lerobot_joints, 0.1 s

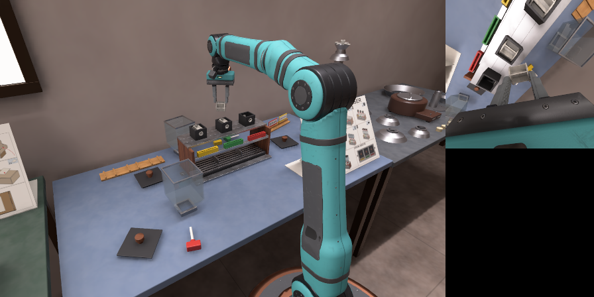R joints 21 9 83 -1 86 33, 715 -253 280, 3 -3 -100, 81 59 1, 39. Base. Camera -47 526 668, 60 -62 -50, -72 -69 -1
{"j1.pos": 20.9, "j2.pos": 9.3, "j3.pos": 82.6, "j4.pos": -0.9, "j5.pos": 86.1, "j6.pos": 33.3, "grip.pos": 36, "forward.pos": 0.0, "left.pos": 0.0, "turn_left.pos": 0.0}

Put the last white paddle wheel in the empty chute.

{"j1.pos": 25.1, "j2.pos": 8.5, "j3.pos": 83.5, "j4.pos": -1.4, "j5.pos": 87.1, "j6.pos": 51.6, "grip.pos": 27, "forward.pos": -0.1, "left.pos": -0.1, "turn_left.pos": 0.0}
